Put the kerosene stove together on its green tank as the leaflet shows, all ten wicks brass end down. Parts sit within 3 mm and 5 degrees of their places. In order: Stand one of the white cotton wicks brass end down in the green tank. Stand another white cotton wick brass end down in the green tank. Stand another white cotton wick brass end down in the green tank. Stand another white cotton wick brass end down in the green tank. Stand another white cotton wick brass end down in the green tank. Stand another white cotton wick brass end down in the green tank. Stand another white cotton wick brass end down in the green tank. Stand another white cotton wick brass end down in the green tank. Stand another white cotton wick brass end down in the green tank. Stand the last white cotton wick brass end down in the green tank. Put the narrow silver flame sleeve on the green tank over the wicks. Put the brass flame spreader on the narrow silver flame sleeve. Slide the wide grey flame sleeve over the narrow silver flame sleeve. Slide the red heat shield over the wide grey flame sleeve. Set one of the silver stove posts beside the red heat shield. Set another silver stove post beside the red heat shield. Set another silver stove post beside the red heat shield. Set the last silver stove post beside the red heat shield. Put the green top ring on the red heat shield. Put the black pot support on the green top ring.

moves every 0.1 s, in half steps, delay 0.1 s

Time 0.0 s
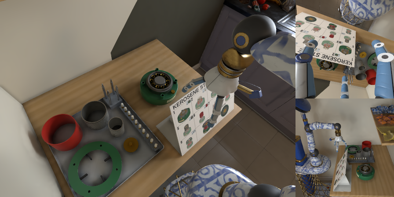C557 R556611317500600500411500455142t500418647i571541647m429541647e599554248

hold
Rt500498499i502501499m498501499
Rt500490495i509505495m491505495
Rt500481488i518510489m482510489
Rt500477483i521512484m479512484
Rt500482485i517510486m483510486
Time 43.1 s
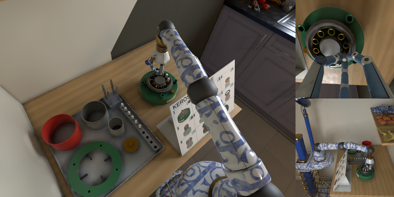C557 R523664398497600498479502598011t500486646i512506646m489507646e552606323

R497442487501494502500t500498500i502501500m497502500
R486440460500488500500i502502500
R477446432499484498500i502502500m498501500
R469468410500482497500t500499500m498501500
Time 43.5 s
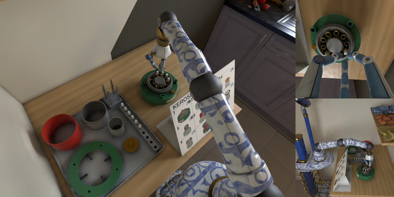C557 R521652392497600498472501596017t500483646i514508646m486508646e548589314

R469492400500478497500
R468512395500476497500
R470522397499476498500
R470526397499474498500i501500500
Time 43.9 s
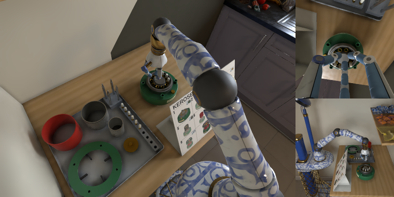C557 R514651371498600499457500590019t500482646i515509646m485509646e543569296

R469528400500474497500
R469530400500474497500
R469532400499476498500
R470534401499476498500
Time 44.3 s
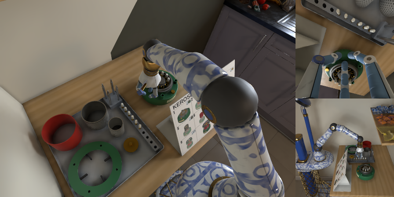C557 R508658349499600500440500580020t500482646i516509646m484509646e543561282

R471538405500478497500
R472542413500482497500
R475546423500486500500
R484544451498492501500
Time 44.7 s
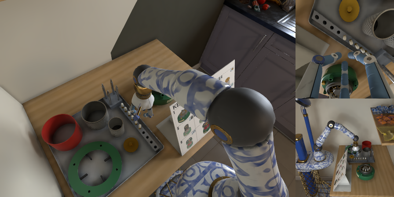C557 R502666329500600501429500570020t500482646i516509646m484509646e541558275

R494538477497496500500
R499524493e486510498
R500508500500500500500e492504496
hold
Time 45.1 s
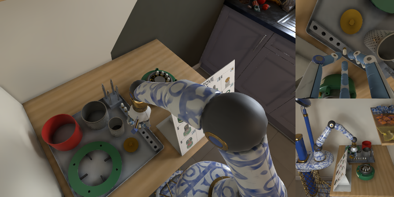C557 R501673324501600500427501568020t500482646i516509646m484509646e539560274

hold
hold
hold
R502516499
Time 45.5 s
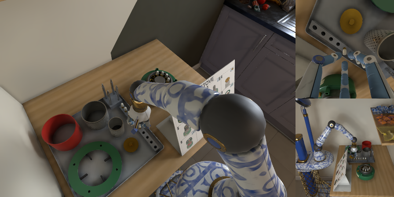C557 R501673324500600500427500568020t500482646i516509646m484509646e539560274

R502532499501498502500t500502500i498499500m501499500
R500536500t500504500i496498500m503498500
R501528502
R501518502t500504500i496498500m504498500
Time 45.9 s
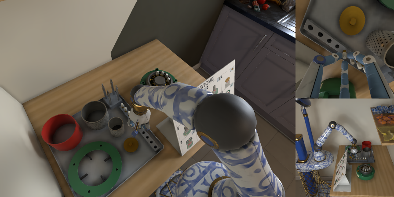C557 R501681324500600500426500567013t500486646i513507646m487507646e536562277

Rt500503500i497498500m504498500
Rt500501500m501499500
Rt500504498i493496497m506497497
Rt500508495i489494493m511494493
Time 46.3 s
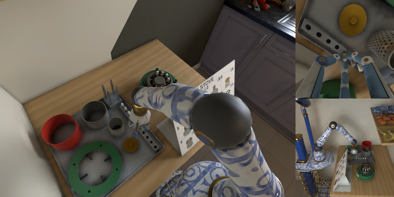C557 R501681325500600500426500567009t500488646i511506647m489506646e536563277

Rt500510495i488493492m512493492
R502496499
R500482500t500508496m511494494
R500464500
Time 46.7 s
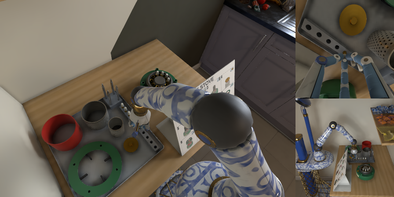C557 R501679325500600501426499567006t500489645i509505645m490505645e537562276

R500452500500498500500
R502442503500496500500
R507430512499490498500
R513418523499484498500
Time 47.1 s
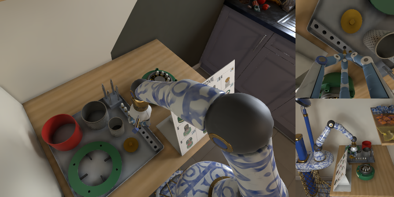C557 R501667325500600500424500564006t500489645i509505645m490505645e542557273

R524420537500478500500
R535428554500474500500
R543446571500472500500
R549466581500472500500
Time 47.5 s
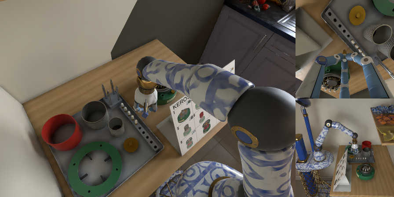C557 R508651337500600500413499549006t500489645i509505645m490505645e549554276

R552482586500470500500
R555494586500470500500
R555502586500470500500
R555504586500470500500
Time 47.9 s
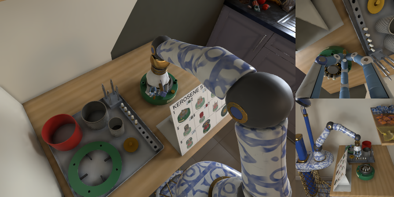C557 R520649356500600500404500528006t500489645i509505645m490505645e552558287

R555508586502472499500e506534556
R554512585503476500500e506538556
R548518580501480502500
R544526569500482500500
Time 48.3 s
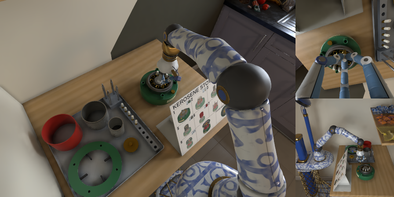C557 R531652374500600499401500510006t500489645i509505645m490505645e554567300

R530532545503488500500
R513532520
R504518505
Ri490493494
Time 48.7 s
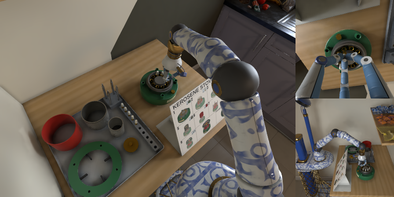C557 R535658380500600500400500505006t500489645i509505645m490505645e555571305

hold
hold
hold
R500502500
R500504500
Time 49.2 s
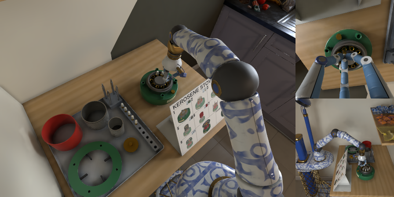C557 R535658380500600500400500505006t500489645i510505645m490505645e555571305

R501508502499500498500
R501510502
R500510500
R502510499
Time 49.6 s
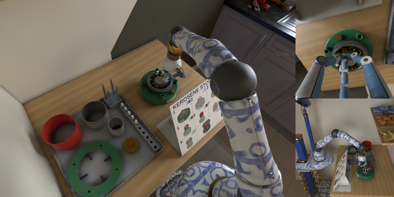C557 R535660381500600500400500505006t500489645i510505645m490505645e555572306

R500510500
R500512500
R500512500
R500510500
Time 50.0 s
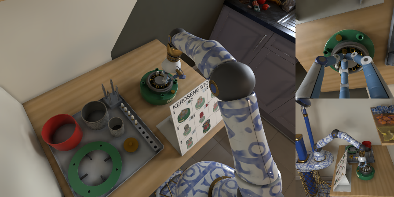C557 R535662381500600500400500505006t500489645i510505645m490505645e555573307

R500510500
R502512499
R502512499
R500510500
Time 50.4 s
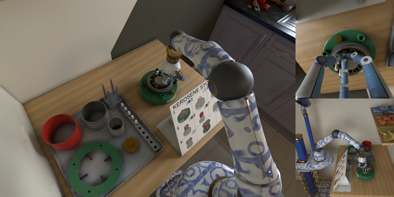C557 R535665380500600500400500505006t500489645i510505645m490505645e554574307

R500510500
R500510500
R500506500
R500502500
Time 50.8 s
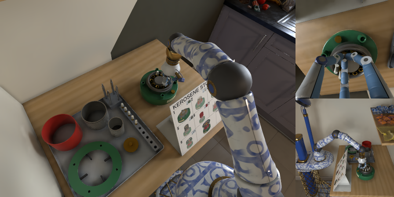C557 R535667381500600500400500505006t500489645i510505645m490505645e554574308

hold
Rt500509496m510494495
Rt500508496i491494495m508495496
Rt500503498i496497498m504498498
R500498500t500499500i501500500m500500499
Rt500499500i501501500m499501500
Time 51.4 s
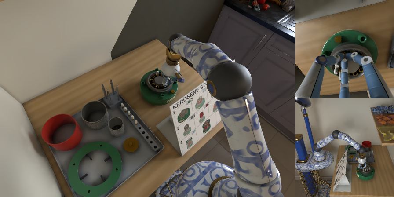C557 R535667380500600500400500505008t500488646i510505646m489506645e554574308

R500498500t500499500i501501500m499501500
R500484500t500498500i502501500m498501500
R500466500t500498500
R499452498500502500500
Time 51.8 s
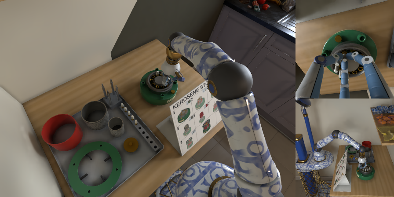C557 R535662380500600500400500505013t500485646i513507646m487507645e555573307

R495444494500508500500t500498500i502502500m498501500
R481440476500516500500m498501501
R464442454500524500500t500498501i502502501m498502501
R452462439499530498500
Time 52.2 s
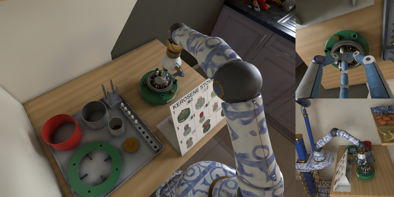C557 R531651375500600501401500516017t500483646i514508646m485508646e554567300

R446490431497532500500
R444510432497534500500t500499500
R448518434500534500500
R449524436500534500500
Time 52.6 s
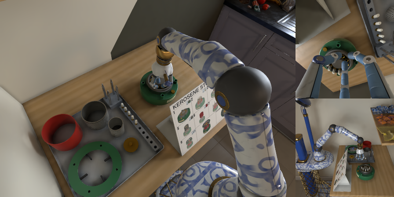C557 R520652361500600500408500540019t500482647i515509647m485509646e550561290

R450526437499532498500e470494462
R452528439499532498500
R449530436500534500500
R448534434500534500500
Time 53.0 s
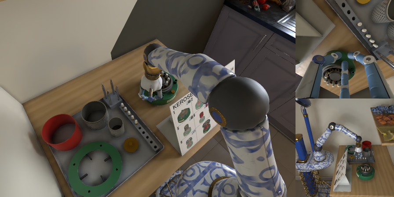C557 R509658347501600500421500562019t500482647i515509647m485509646e544560282

R446538431498532501500
R448544434498530501500
R454548442500524500500
R469548461500516500500
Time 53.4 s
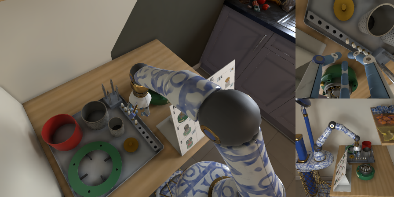C557 R498667332500600500437500577019t500482647i515509647m485509646e537562276

R486542483500508500500
R499524496
R502508499
hold
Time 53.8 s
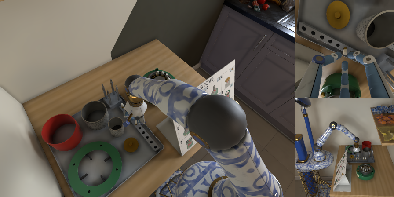C557 R497673330501600500440500580019t500482647i515509647m485509646e535564277

hold
hold
R499516498500502500500
R496532498t500503500i497498500m502499500
R497536500t500505500i495497500m504498500
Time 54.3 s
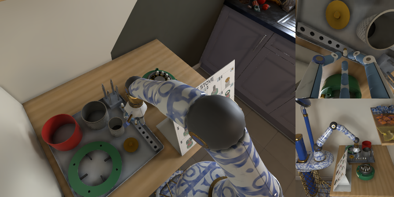C557 R496677330501600500440501580019t500482647i515509647m485509646e533565277

R500530500t500505500
R502516499t500505500m504498500
Rt500502499i496498498m503498499
Rt500505497i492495495m507495496
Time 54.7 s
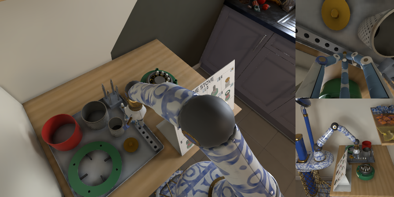C557 R496681330501600500440500580010t500488647i511506647m489507647e532567279

R501502502t500509495i487492492m512493493
Ri487492492m512493492
R500500500i488493493
R500496500i488494493
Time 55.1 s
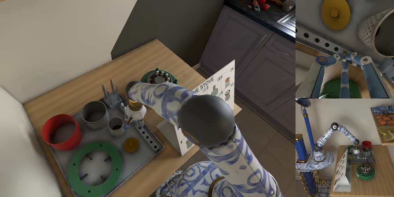C557 R496681330501600500440500580007t500488646i509505646m490506645e532567279

R500480500t500509495m511494494
R500460500
R501444504
R503436510500498500500
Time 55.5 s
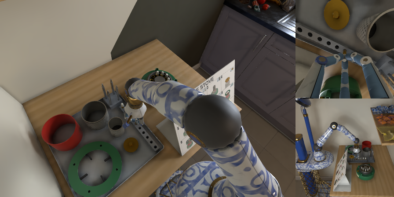C557 R496673330500600500440500580006t500489645i509505646m490506645e535564277

R509428528498496501500e521482494
R518424552498494501500
R527434576500492500500
R533452591500490500500
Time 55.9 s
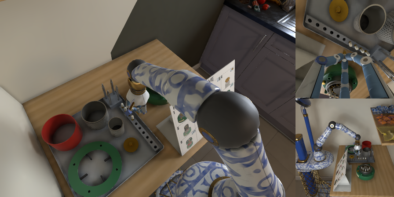C557 R500658341500600500437500578006t500489645i509505646m490506645e539562279

R536468601500490500500
R536480604500490500500
R537488606500490500500
R537492606501490502500
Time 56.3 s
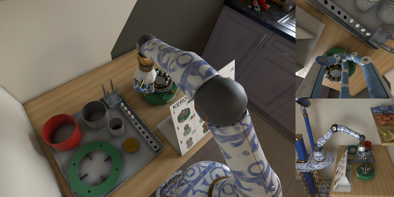C557 R507653363500600499431501572006t500489645i509505646m490506645e541569293

R539494607503490500500
R537498606503490500500m511492493
R535506602501492502500
R532514592501494502500
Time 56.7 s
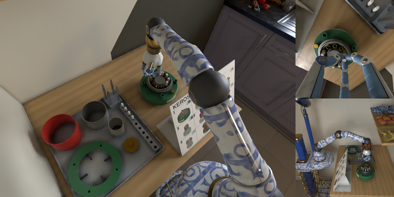C557 R515652386500600499426501567006t500489645i509505646m490506645e545586311

R521526562
R509532531
R503520510
hold
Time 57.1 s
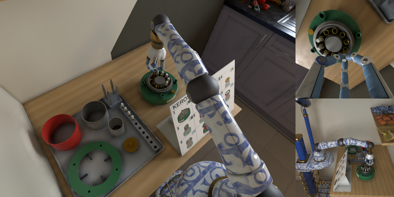C557 R518658394500600499425500566006t500489645i509505646m490506645e549599320

hold
R498500501
hold
R500500500
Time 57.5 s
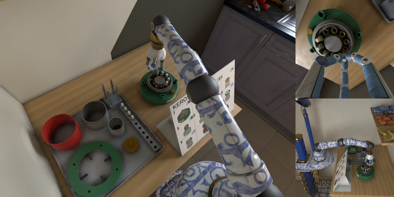C557 R518658394500600500425500566006t500489645i509505646m490506645e549600320

hold
hold
hold
R497502500499500496500
R495506497497500492500
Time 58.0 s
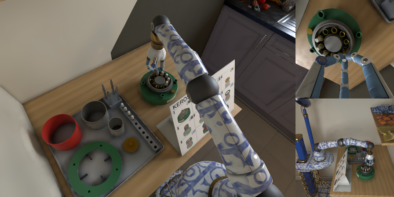C557 R518658394500600500425500566006t500489645i509505646m490506645e549601320

R495510497
R499510498
R500508500
R500510500
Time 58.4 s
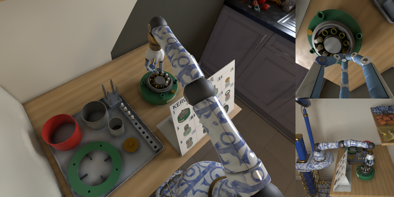C557 R517660394503600498425503566006t500489645i509505646m490506645e548606321

R500512500
R500510500
R500512500
R500512500
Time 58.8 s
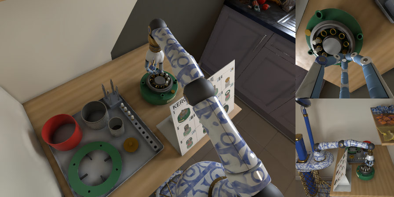C557 R517662394503600498425503566006t500489645i509505646m490506645e548605321

R502510499
R502510499
R500510500
R500512500
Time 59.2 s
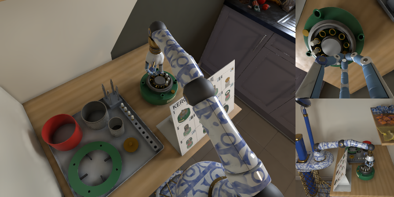C557 R517665394503600498425503566006t500489645i509505646m490506645e547604320

R500512500
hold
R500502500
Ri489494494m512493493
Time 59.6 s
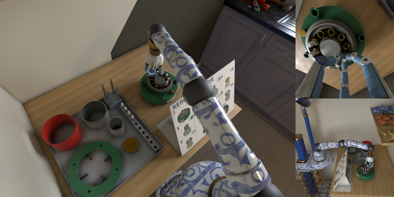C557 R517667394503600498425503566006t500489645i509505646m490506645e547604320

hold
Rt500507497i490495495m510494494
R500498500t500503499i496498498m504497498
Rt500499500i500500499m499500500
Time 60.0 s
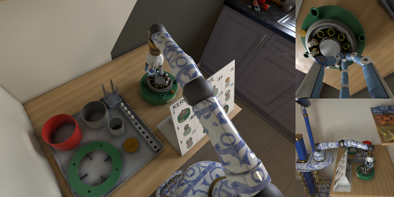C557 R517667394503600498425503566007t500488646i509505646m490506645e547604320

R500498500i501501500
R500496500t500498500i501501500m499501500
R500484500i502501500m498501500
R500466500t500498500i502501500
